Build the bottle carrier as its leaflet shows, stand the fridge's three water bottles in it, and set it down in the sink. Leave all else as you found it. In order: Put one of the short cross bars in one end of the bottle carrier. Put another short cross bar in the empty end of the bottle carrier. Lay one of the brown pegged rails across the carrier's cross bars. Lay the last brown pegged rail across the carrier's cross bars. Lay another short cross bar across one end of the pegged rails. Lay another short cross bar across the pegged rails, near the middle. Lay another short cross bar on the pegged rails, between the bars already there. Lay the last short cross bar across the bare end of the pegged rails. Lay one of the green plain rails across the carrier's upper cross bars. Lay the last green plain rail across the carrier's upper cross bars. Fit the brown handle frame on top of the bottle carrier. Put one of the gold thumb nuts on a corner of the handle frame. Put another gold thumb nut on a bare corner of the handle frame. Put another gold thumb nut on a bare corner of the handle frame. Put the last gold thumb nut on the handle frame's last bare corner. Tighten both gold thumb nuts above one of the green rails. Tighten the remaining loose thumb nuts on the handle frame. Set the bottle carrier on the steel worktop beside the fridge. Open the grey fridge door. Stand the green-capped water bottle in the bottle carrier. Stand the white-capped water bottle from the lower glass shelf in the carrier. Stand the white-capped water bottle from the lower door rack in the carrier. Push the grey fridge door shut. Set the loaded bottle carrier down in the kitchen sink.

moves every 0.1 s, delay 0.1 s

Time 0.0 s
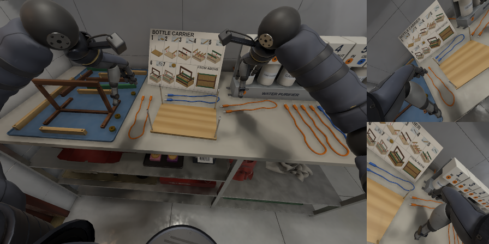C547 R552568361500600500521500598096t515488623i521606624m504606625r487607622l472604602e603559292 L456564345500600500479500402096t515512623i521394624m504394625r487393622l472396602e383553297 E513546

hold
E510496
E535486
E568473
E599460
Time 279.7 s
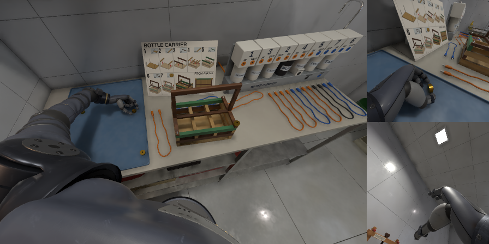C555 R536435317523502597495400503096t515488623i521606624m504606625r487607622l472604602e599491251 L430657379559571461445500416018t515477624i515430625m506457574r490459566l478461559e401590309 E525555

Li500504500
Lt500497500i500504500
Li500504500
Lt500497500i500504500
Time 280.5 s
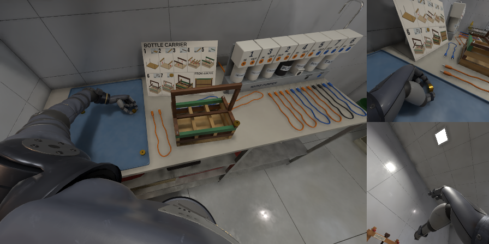C555 R536435317523502597495400503096t515488623i521606624m504606625r487607622l472604602e599491251 L430656379559571462445500416011t516472624i515436625m506457574r490459566l478461559e401590309 E525555

Li501509498m500500497
Lt500490498i501509498m500500497r500500497l501500497
Lm500500497r500500497l500500498
Lm500500497l500500498
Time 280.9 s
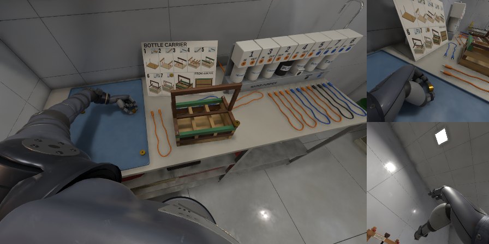C555 R536435317523502597495400503096t515488623i521606624m504606625r487607622l472604602e599491251 L430656379559571462445500416010t515472624i515437625m507456570r490459562l479461556e401590309 E525555

Lm500500497r500500497l500499498
L500499500
L500491500m500500497r500499497l500499498
L500483500500500501500
L500481499505500508500t501491498m500500497r500499498l500499498
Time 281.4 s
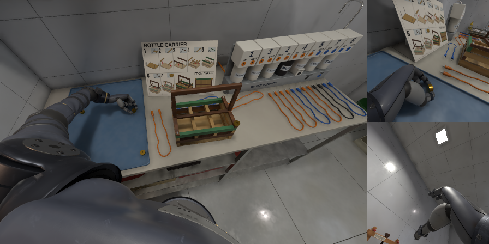C555 R536435317523502597495400503096t515488623i521606624m504606625r487607622l472604602e599491251 L430654379559571461445500416010t515472624i515437625m507456566r490459558l478459552e400589309 E525555

L502484498510500515500
L504490497514500522500
L505495497517500525500m500499499r500499499e474457488
L506499496517501525500
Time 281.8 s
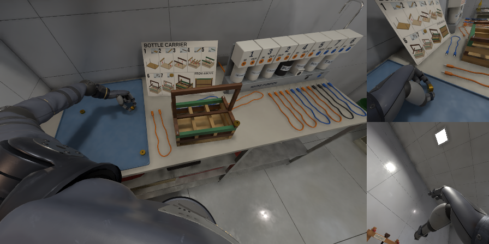C555 R536435317523502597495400503096t515488623i521606624m504606625r487607622l472604602e599491251 L431650379539588474445499416010t515472624i515437625m507456563r490458556l478458551e388578302 E525555

L505500497516500524500
L505500498514500521500
L504499498512500517500
L503500498510500514500
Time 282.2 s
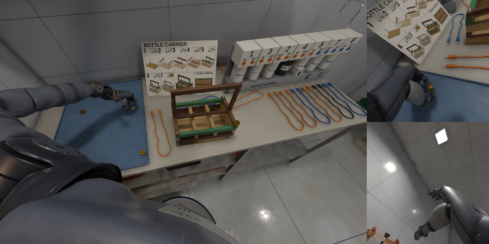C555 R536434317523502597495400503096t515488623i521606624m504606625r487607622l472604602e599491251 L431650378507600494445499416010t515472624i515437625m507455563r490458556l478458551e382564300 E525555

L503501498510500514500
L503502498510500515500
L503501499511500516500
L503501499511500517500
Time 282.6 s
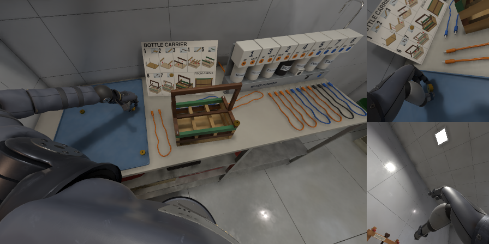C555 R536434317523502597495400503096t515488623i521606624m504606625r487607622l472604602e599491251 L432650378486599508445499416010t515472624i515437625m507455563r490458556l478458551e382562299 E525555

L503502498513500520500
L504504498516500524500
L504504499517500525500
L504505499516500523500e512531503
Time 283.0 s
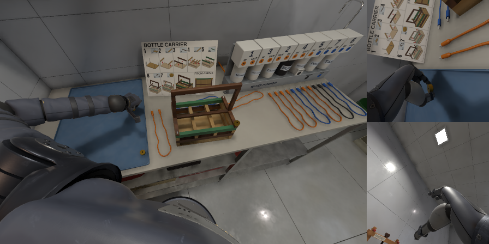C555 R536434317523502597495400503096t515488623i521606624m504606625r487607622l472604602e599491251 L432651377457586527445499416010t515472624i515437625m507455563r490458556l478458551e384569300 E525555

L503508499512500517500e511525503
L502510499507501509500
L500512499
L499511500500500501500
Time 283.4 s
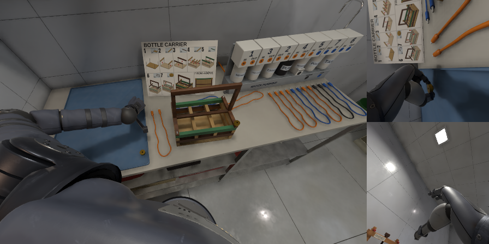C555 R536434317523502597495400503096t515488623i521606624m504606625r487607622l472604602e599491251 L432654377441571539445500417010t515472624i515437625m507455563r490458556l478458551e388579301 E525555

L500507500
L500503500
hold
hold
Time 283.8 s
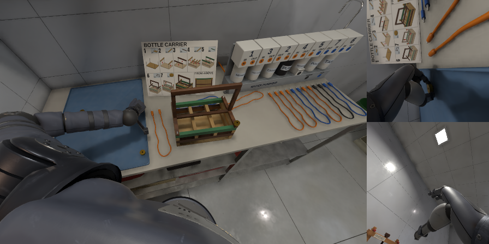C555 R536434317523502597495400503096t515488623i521606624m504606625r487607622l472604602e599491251 L432657378441571539445500416010t515472624i515437625m507455563r490458556l478458551e389582300 E525555

hold
Lt501493498i501506498
Lt500498500i500502500
Lt500501500i500499500
Lt500503500i500498500
Lt500503500i500497500
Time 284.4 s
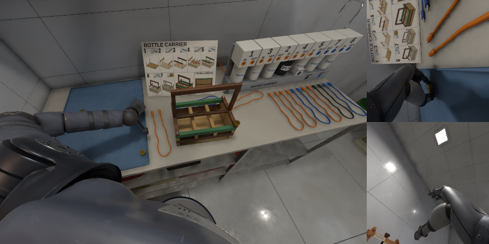C555 R536434317523502597495400503096t515488623i521606624m504606625r487607622l472604602e599491251 L432657378441571539445500416012t515473625i515436626m507455563r490458556l478458551e389582301 E525555

Lt500504500i500495500m500500501r500500501
Lt500507500i500489500m500500502r500502503l500501501
Li500489499m500502507r500502506l501502505
Lt500503500i500491499m500502508r500501504l500501504
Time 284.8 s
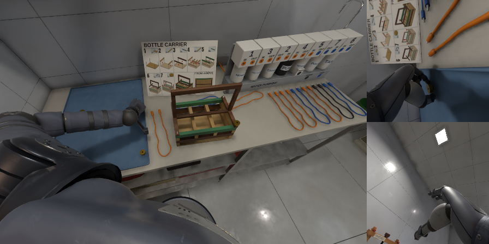C555 R536434317523502597495400503096t515488623i521606624m504606625r487607622l472604602e599491251 L432657377441571539445500416020t515478624i515430626m507455564r490458557l478459551e389582300 E525555

Li500498500m499501507l500501503
Li500502501m499499504r500500502l501502503
Lm500499503
L500498500i500502500r500500502l501501502
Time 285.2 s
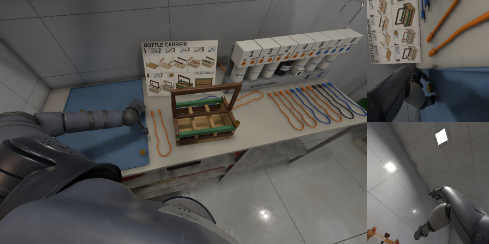C555 R536434317523502597495400503096t515488623i521606624m504606625r487607622l472604602e599491251 L432657377441571539445500416026t514481624i515423625m506457573r490459562l478461556e389582300 E525555

L500490500i500502500m500500501r500500502
L499482501499500498500r500500502l500499501
L498479502493500490500r500500502
L497481502487500481500l500499501
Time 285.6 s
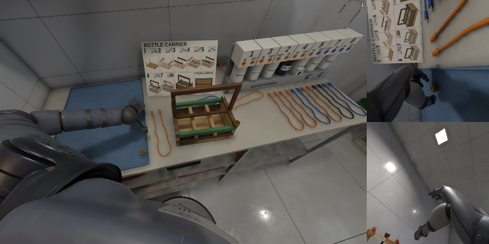C555 R536434317523502597495400503096t515488623i521606624m504606625r487607622l472604602e599491251 L432653378442572538445500416025t514481624i515425626m506457574r490460564l479462558e387579300 E525555

L496484502483500475500
L496488502483500474500l500500501
L496490503485500477500
L497492502487500480500
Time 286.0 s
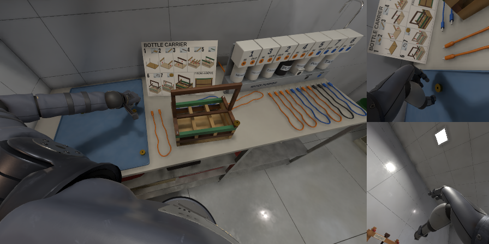C555 R536434317523502597495400503096t515488623i521606624m504606625r487607622l472604602e599491251 L432647378468593520445499417025t515481624i515425626m506457574r490460566l479461559e382564300 E525555

L497493502489499482500
L497494501490499485500
L498495501492500488500
L500497501495500492500
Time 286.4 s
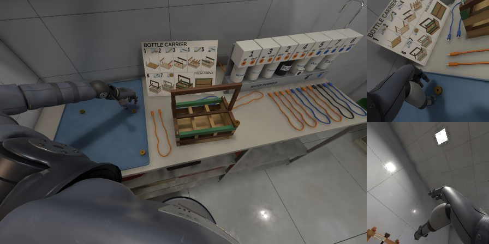C555 R536434317523502597495400503096t515488623i521606624m504606625r487607622l472604602e599491251 L431645378493600504445500416025t515481624i515425626m506457574r490460566l479461560e381558299 E525555

hold
hold
hold
hold
hold
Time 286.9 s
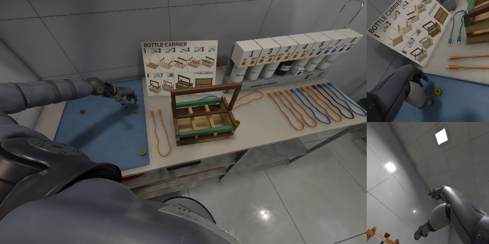C555 R536434317523502597495400503096t515488623i521606624m504606625r487607622l472604602e599491251 L431644378500600500445500416025t515481624i515425626m506457574r490460566l479461560e381558299 E525555

hold
Lt500501500i500499500
Lt500507501i501492501m500498507
Lt500517501i503482501m499489531
Lt501525499i504475499m499461547
Lt501524498i506479498m500448540
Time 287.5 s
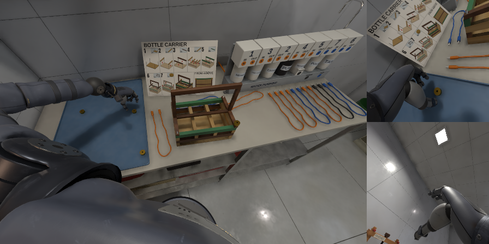C555 R536434317523502597495400503096t515488623i521606624m504606625r487607622l472604602e599491251 L431644378500600500445500416046t514493626i517411627m505452597r490460566l479461560e381558299 E525555

Li506488498m501452518
Li504495499m501473502
Lm501488499
hold
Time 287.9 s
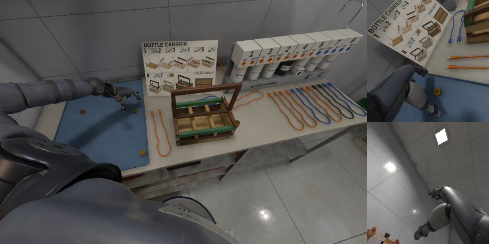C555 R536434317523502597495400503096t515488623i521606624m504606625r487607622l472604602e599491251 L431644378500600500445500416096t515512623i524395624m506396626r490460566l479461560e381558299 E525555

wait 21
L500501500t500497501i500503501m500501500
L500504499t500486501i500512501m500509499
L500507499t500484501i500514501m500512500
L499508499t500488500i500511500m500512500
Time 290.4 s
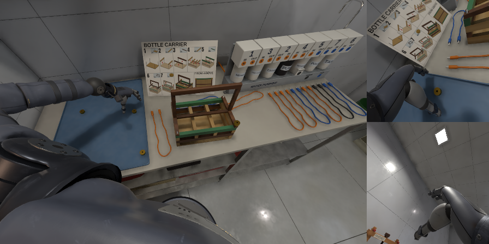C555 R536434317523502597495400503096t515488623i521606624m504606625r487607622l472604602e599491251 L431645378500600500445500416094t515507624i524400626m506397625r490460566l479461560e381558299 E525555

L499507500t500489500i500510500m500512500
L500505500t499487500i500511500m500512500
Lt500486500i500511500m500512500
Lt500491500i500510500m500512500
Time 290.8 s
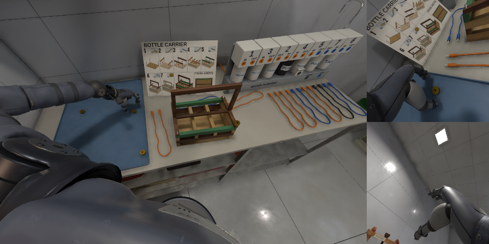C555 R536434317523502597495400503096t515488623i521606624m504606625r487607622l472604602e599491251 L431647378500600500445500416060t515489625i524416626m506414625r490460566l479461560e382560299 E525555

Lt500498500i500505500m500505500
Lt500498500i500504500m500505500
Lt500497499i500503499m500502499l500500499
Lt500499500i500501500m500502500l500499500
Lt500498500i500502500m500502500
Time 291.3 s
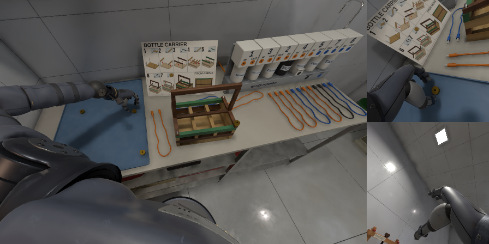C555 R536434317523502597495400503096t515488623i521606624m504606625r487607622l472604602e599491251 L431648378500600500445500416038t515480624i523427625m506425625r490460566l479461559e382560299 E525555

Lt500501500i500499500m500501500l500500501
hold
Li500499500
L500505499
L500510499
L500515499
L500516500
